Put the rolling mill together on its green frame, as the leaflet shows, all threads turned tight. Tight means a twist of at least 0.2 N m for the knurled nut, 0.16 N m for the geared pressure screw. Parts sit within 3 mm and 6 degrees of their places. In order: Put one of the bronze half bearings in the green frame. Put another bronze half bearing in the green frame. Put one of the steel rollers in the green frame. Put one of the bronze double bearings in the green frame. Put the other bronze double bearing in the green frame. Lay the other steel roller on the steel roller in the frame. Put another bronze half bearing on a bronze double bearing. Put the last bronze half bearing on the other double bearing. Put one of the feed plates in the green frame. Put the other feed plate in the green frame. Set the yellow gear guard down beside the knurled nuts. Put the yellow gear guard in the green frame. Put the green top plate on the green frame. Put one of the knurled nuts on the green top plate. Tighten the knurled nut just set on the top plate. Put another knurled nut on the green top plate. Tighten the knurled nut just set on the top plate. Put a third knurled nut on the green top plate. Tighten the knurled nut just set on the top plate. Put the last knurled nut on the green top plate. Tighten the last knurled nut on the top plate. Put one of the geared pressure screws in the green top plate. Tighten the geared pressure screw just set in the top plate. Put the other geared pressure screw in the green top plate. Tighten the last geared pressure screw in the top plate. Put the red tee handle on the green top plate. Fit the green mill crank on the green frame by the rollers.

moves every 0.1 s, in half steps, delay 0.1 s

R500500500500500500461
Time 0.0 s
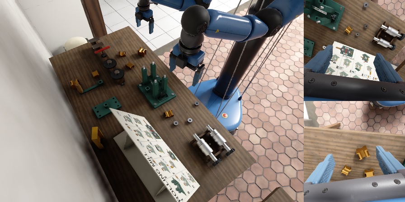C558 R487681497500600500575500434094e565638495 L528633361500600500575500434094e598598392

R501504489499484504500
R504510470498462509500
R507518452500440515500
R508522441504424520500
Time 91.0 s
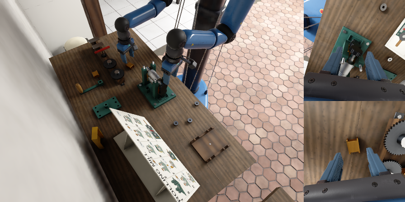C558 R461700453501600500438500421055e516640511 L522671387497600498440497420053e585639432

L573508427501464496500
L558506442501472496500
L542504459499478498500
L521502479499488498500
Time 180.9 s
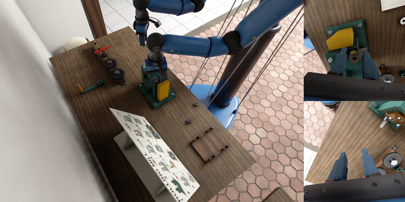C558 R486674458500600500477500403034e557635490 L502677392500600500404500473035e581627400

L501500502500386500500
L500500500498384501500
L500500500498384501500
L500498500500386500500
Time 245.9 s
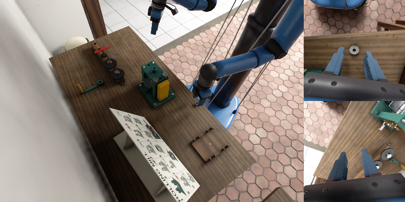C558 R501661465484599493478490403034e575639498 L559710381500600500532500405046e634640406

L500530500501500502460
L500518500501500502460
L502508501500500500460
L500502500500500500460
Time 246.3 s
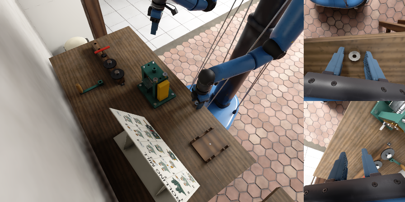C558 R501661465484599493478490403034e575639498 L559717381500600500532500405042e633640406

L500500500500500500473
hold
hold
hold
hold
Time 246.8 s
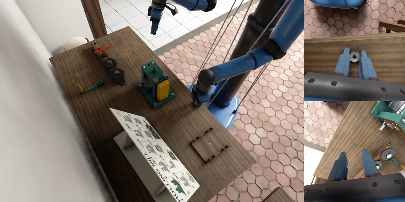C558 R501661465484599493478490403034e575639498 L559718381500600500532500405023e633640406

hold
R491500527500510500500 L499468502500498500500
R483500557500520500500 L494438508500488500500
R477500579500526500500 L480428531500458500500
R475500586501528502500 L465430554500426500500
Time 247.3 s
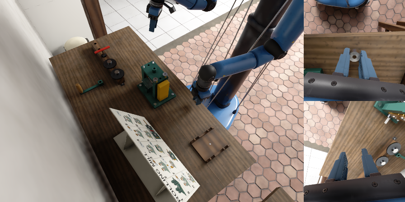C558 R498661473484599494469489406034e575640499 L558709383500600500540500408023e634640406

R480500574501524502500 L456432565502410499500
R484500554500516500500 L452436566502406499500
R491500527500508500500 L444438564502408499500
R498500507502504499500 L435438562502410499500
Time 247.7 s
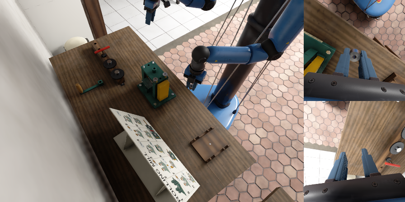C558 R494661487483598496455489412034e574640501 L548695397500600499588500452023e629640405

L425440557502416499500
L419446552502422499500
L414452550500428500500
L409454547500434500500
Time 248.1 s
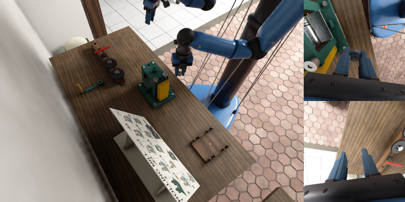C558 R494661487483599497454490412034e574640501 L531682409500600500599500513023e612639405

L408454543501436502500
L408454543501436502500
L412456542500438500500
L417462538500444500500
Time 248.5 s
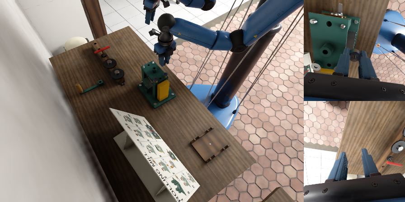C558 R494661487483599497454490412034e574640501 L511672418500600500581500558023e591632409

L441490527501460502500
L467516516501476502500
L488518508501488502500
hold
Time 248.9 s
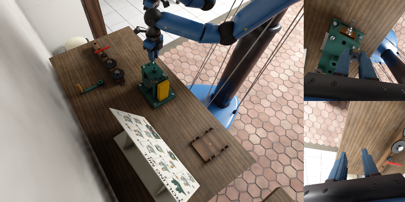C558 R494661487483599497454490412034e574640501 L499672424501600500563500578023e578624412

hold
hold
hold
hold
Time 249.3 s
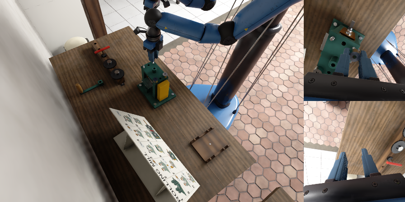C558 R494661487483599497454490412034e574640501 L500672424500600500562500578023e578624412

R498500501 L499500498
R498500501 L499500498
hold
L500498500
hold
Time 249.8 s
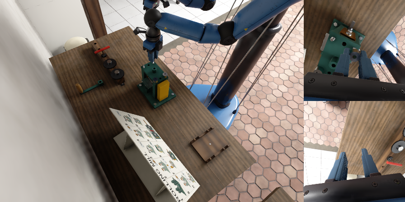C558 R494661487483599497454490412034e574639501 L499672424500600500562500578023e578624412

hold
L500502500
L500506500
L500510500
L502512499
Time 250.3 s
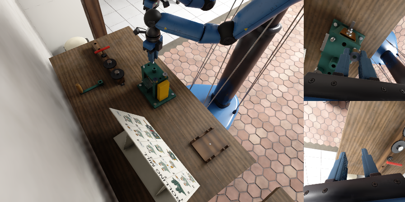C558 R494661487483599497454490412034e574639501 L499673424500600500562500578023e578624412

L502510499
L500510500
L498510501
L500510500
